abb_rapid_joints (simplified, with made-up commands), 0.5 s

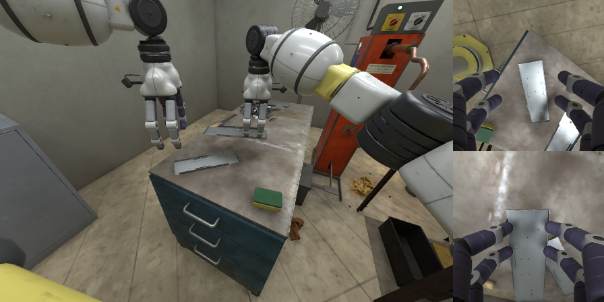R joints 107 -7 -75 41 -93 109 46, 848 55 136, 2 -1 -100, -100 -5 -2, 64, tips 29 -44 233, 29 46 234, -29 46 234, -29 -48 234. L joints -30 140 51 101 -50 87 65, 633 346 183, -1 1 -100, 94 34 -1, 120, tips 29 73 235, 29 -73 235, -29 -73 235, -29 73 235. Torso joints 318. Camera 187 21 460, 79 20 -58, 24 -97 0
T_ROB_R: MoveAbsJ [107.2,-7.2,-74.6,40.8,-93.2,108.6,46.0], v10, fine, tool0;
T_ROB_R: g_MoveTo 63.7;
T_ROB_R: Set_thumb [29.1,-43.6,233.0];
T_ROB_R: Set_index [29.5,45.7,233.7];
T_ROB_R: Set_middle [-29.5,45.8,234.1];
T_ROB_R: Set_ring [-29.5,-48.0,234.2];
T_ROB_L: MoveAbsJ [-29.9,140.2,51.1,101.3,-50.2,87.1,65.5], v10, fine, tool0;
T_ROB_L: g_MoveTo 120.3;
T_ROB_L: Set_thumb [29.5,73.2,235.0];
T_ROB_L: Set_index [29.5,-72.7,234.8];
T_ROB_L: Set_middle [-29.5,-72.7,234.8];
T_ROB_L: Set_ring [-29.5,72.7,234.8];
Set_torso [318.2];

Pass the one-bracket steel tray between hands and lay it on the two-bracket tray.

T_ROB_R: MoveAbsJ [112.4,-5.1,-83.9,54.9,-77.2,103.9,45.0], v300, fine, tool0;
T_ROB_R: g_MoveTo 49.1;
T_ROB_R: Set_thumb [29.1,-26.5,228.5];
T_ROB_R: Set_index [29.5,19.5,226.4];
T_ROB_R: Set_middle [-29.5,18.8,226.3];
T_ROB_R: Set_ring [-29.5,-19.1,226.4];
T_ROB_L: MoveAbsJ [-39.5,145.2,60.5,94.6,-53.7,88.5,69.3], v200, fine, tool0;
T_ROB_L: g_MoveTo 120.5;
T_ROB_L: Set_thumb [29.5,73.0,235.0];
T_ROB_L: Set_index [29.5,-73.1,234.8];
T_ROB_L: Set_middle [-29.5,-73.1,234.8];
T_ROB_L: Set_ring [-29.5,73.0,234.8];
